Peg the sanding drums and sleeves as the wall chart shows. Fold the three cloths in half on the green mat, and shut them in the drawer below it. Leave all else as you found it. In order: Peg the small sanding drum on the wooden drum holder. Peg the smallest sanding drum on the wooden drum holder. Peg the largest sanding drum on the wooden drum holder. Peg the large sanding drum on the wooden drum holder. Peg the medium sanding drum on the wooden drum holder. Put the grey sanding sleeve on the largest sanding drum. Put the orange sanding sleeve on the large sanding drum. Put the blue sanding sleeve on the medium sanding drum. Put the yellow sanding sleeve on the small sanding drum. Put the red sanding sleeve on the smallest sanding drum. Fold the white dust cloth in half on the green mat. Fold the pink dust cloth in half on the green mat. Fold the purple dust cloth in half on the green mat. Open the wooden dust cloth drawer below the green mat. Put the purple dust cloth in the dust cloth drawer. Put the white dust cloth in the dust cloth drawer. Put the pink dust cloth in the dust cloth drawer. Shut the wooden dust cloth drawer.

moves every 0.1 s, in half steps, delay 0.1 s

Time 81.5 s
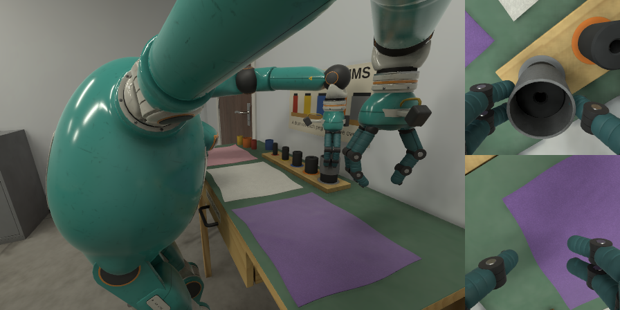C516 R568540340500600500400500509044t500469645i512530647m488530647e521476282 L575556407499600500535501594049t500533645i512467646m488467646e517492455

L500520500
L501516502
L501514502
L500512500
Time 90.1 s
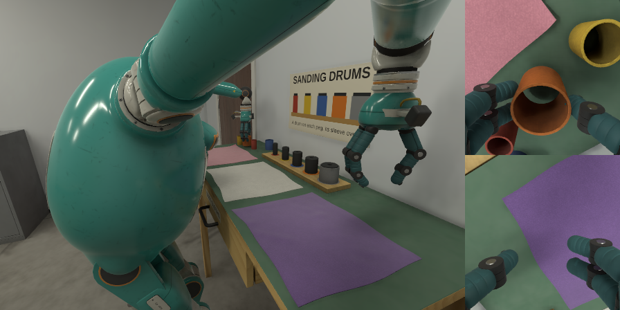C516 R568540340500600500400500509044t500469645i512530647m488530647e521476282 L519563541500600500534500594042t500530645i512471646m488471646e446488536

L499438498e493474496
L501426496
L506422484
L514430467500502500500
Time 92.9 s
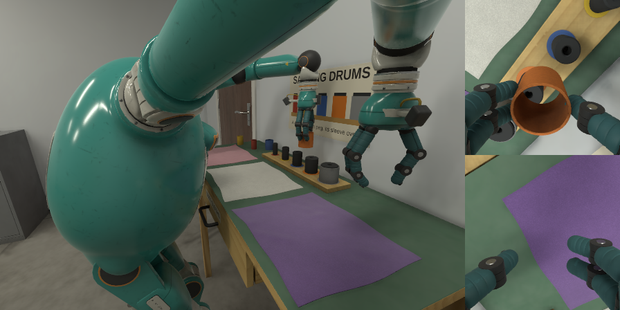C516 R568540340500600500400500509044t500469645i512530647m488530647e521476282 L566542432500600498557501582042t500530645i512471646m488471646e510483486

L513518472
L508516483
L504510493
hold
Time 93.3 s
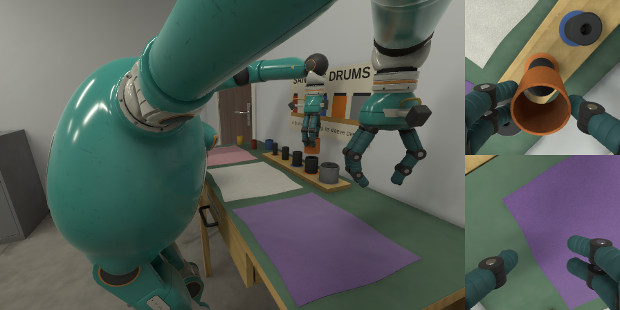C516 R568540340500600500400500509044t500469645i512530647m488530647e521476282 L568545426500600498557501582042t500530645i512471646m488471646e513485479

hold
L500502500
L500504500
L500506500
L498510501
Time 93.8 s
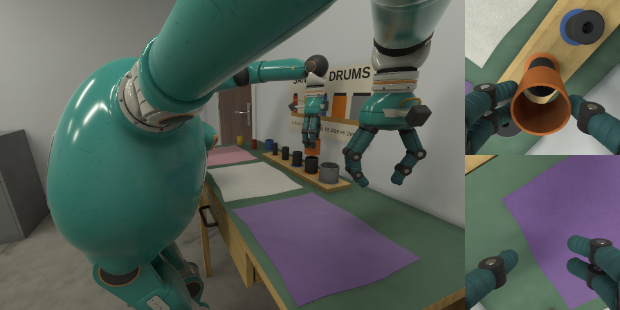C516 R568540340500600500400500509044t500469645i512530647m488530647e521476282 L568546426500600498557501582042t500530645i512471646m488471646e513486479

L498514501
L500516500
L500518500
L500522500
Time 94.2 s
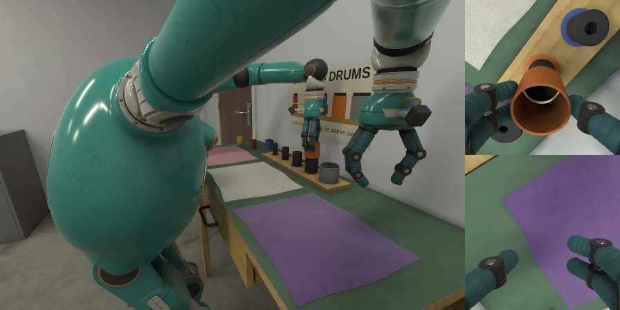C516 R568540340500600500400500509044t500469645i512530647m488530647e521476282 L568549426500600498557501582042t500530645i512471646m488471646e513487479

L500522500502500499500
L500520500
L500520500
L501522502
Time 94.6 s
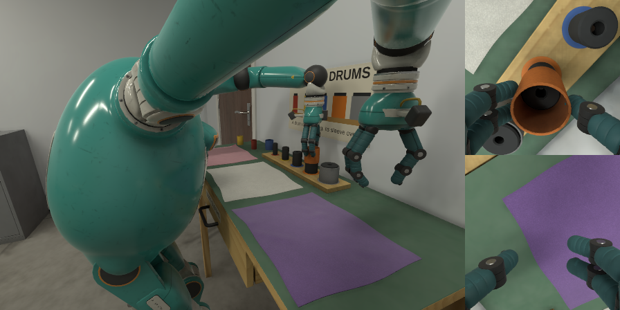C516 R568540340500600500400500509044t500469645i512530647m488530647e521476282 L568554426501600499557500582042t500530645i512471646m488471646e514489479

L501522502
L500520500
L500518500
L500518500
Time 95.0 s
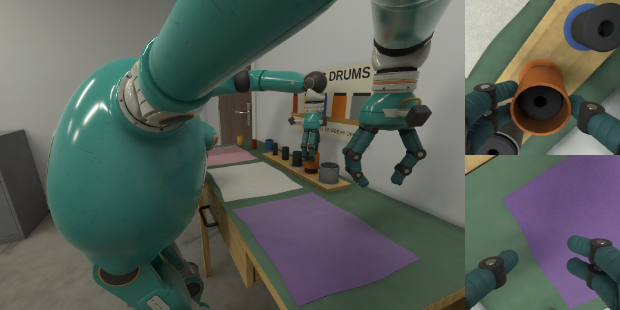C516 R568540340500600500400500509044t500469645i512530647m488530647e521476282 L568558426501600499557500582042t500530645i512470646m488471646e514492479

L500516500
L500512500
L500508500
L500506500
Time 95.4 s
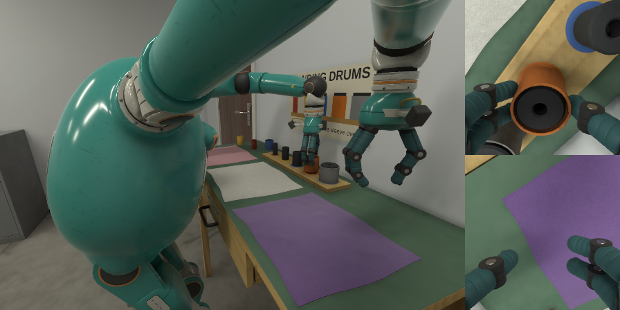C516 R568540340500600500400500509044t500469645i512530647m488530647e521476282 L568561426501600499557500582042t500530645i512470646m488471646e514493479

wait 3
Lt500495499i500505499m500505499
Lt500499500i500501500m500501500
Lt500502500i500498500m500498500
Lt500502500i500497500m500497500
Lt500504500i500496500m500496500
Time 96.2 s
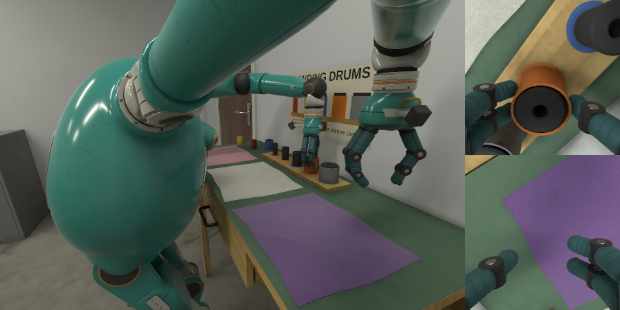C516 R568540340500600500400500509044t500469645i512530647m488530647e521476282 L568562426501600499557500582044t500531645i512469646m488470647e514494479

Lt500505500i500495500m500495500
Lt500505500
hold
hold
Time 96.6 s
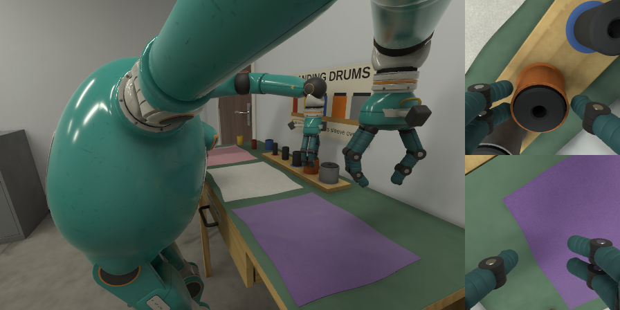C516 R568540340500600500400500509044t500469645i512530647m488530647e521476282 L568562426501600499557500582055t500536645i512464646m488465647e514494479

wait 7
L500490500
L500478500
L501464502
L498458507
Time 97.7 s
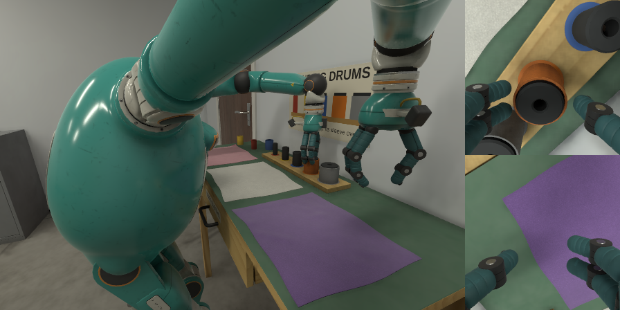C516 R568540340500600500400500509044t500469645i512530647m488530647e521476282 L568559426501600499557500582056t500537645i512464646m488464647e514492479

L491460529500492500500
L486470556499486498500
L482484579499482498500
L479496593499478498500
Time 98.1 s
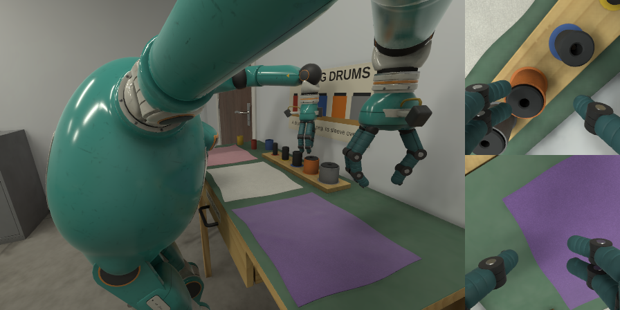C516 R568540340500600500400500509044t500469645i512530647m488530647e521476282 L566551435502600499552500586056t500537645i512464646m488464647e511488485

L478502595499476498500e456490576
L478504595499476498500e453490571
L478502595499476498500
L478504595499476496500
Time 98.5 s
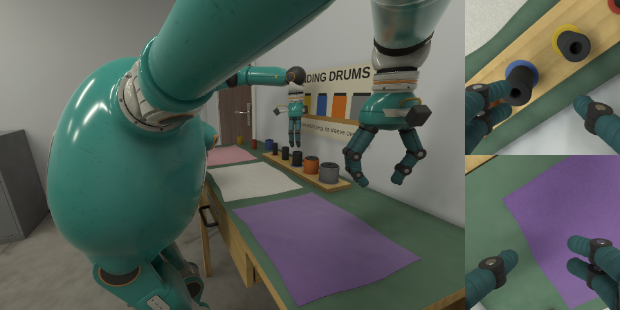C516 R568540340500600500400500509044t500469645i512530647m488530647e521476282 L561551455504600499535499594056t500537645i512464646m488464647e502486502

L480504594499478496500
L478502595499478498500
L478500595499476498500
L478502595501476498500
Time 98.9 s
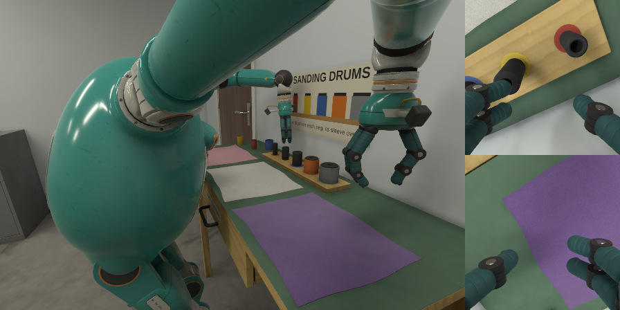C516 R568540340500600500400500509044t500469645i512530647m488530647e521476282 L557552476507600499519500598056t500537645i512464646m488464647e490486515

L477502593501476498500
L477502593499478496500
L478502595499478496500
L478502595499476496500e453492525
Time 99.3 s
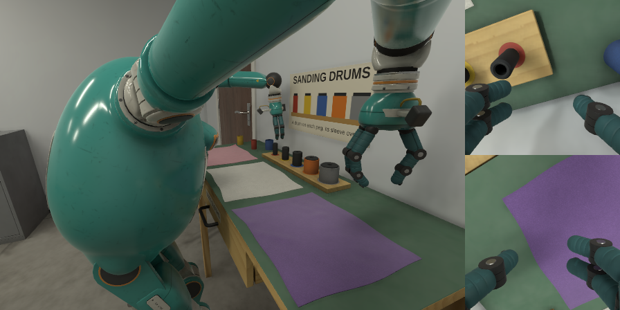C516 R568540340500600500400500509044t500469645i512530647m488530647e521476282 L552552497510600500501500600056t500537645i512464646m488464647e478486524

L480502594499476498500e454496523
L479506591501478498500e458500520
L483528575501482498500
L490542555501486498500
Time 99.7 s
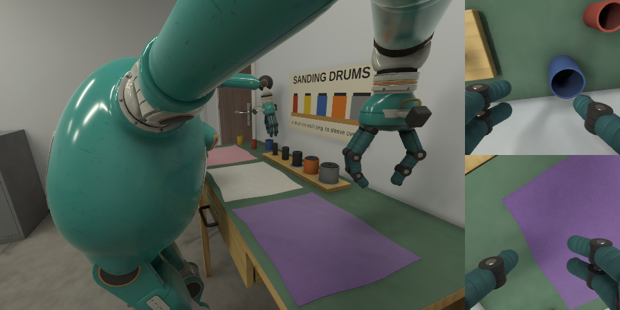C516 R568540340500600500400500509044t500469645i512530647m488530647e521476282 L547554517512599502484500599056t500537645i512464646m488464647e468486529

L493554529
L498548509
L501538498499500498500
L499528498
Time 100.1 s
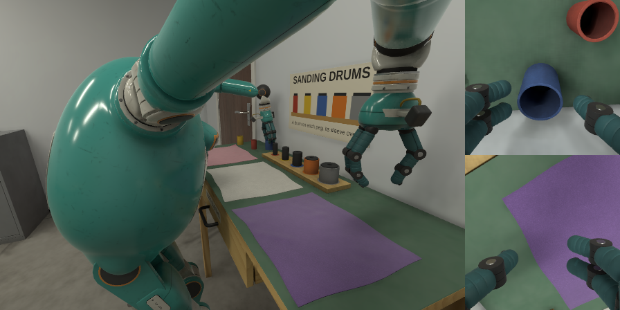C516 R568540340500600500400500509044t500469645i512530647m488530647e521476282 L546564522512599503480500598056t500537645i512464646m488464647e466489531

L500514500
hold
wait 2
Lt500492500i500508500m500508500
Lt500488500i500512500m500512500
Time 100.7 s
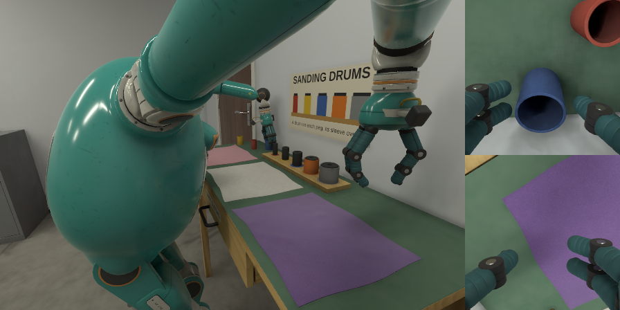C516 R568540340500600500400500509044t500469645i512530647m488530647e521476282 L546567522512599502479500598056t500537645i512464646m488464647e467491531

Lt500488500i500512500m500512500
Lt500495500i500504500m500504500
Lt500497499i500502499m500503499
Lt500493498i500504499m500506498
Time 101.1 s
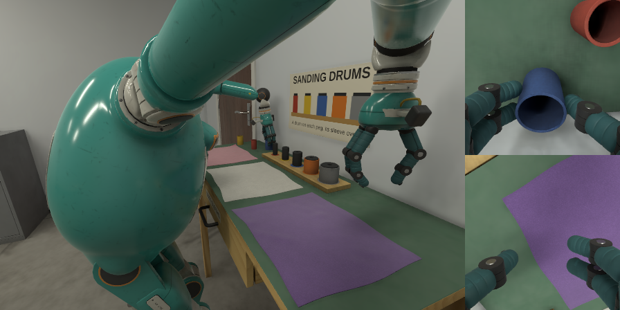C516 R568540340500600500400500509044t500469645i512530647m488530647e521476282 L546567522512599502479500598037t500528646i512474647m488473647e467491531

Lt500490497i500507498m500508498
hold
L502500499t500489497i500508498m500509498
hold
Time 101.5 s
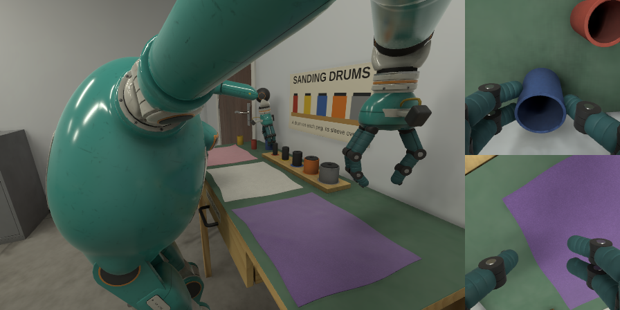C516 R568540340500600500400500509044t500469645i512530647m488530647e521476282 L546567522512599502479500598035t500526645i512474646m488474646e467491531

hold
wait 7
L500490500
L500480500
L499466498
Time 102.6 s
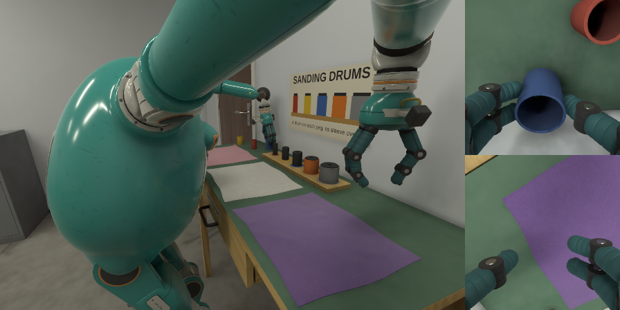C516 R568540340500600500400500509044t500469645i512530647m488530647e521476282 L547565522513599502479500598035t500526645i512475646m488474646e467491531

L499456498
L500440500
L499430498
L501422487501504502500
